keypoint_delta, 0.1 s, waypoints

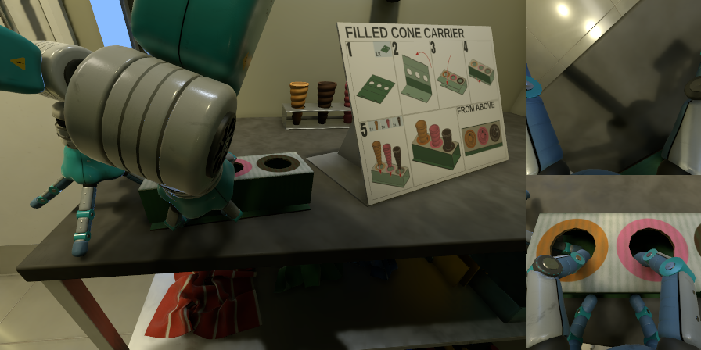R -85 200 272, -13 73 67, 79 48 -38, 68, tips 0 -43 123, 39 0 123, 0 38 122, -39 0 122. L -255 251 298, -8 100 1, -18 -2 98, 126, tips 0 105 99, 104 0 100, 0 -104 100, -106 0 98. Base. Head -30 32. Camera 245, 0 52 85, 100 0 0

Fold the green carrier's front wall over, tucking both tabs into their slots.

R498504505504497503497494509t500501500i498499500m500501501r499500500 L507517499476500491478494491t500500500i502500499m500498499r524500521 B501500500 E500500
